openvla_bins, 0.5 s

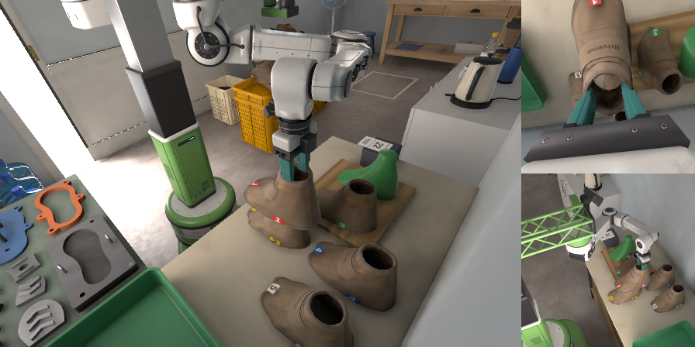R 84 -3 629, 10 76 64, 69 -52 51, 47. Base. Camera 701, -9 -77 -63

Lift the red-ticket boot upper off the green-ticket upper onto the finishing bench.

54 178 130 128 130 128 140 128 128 128
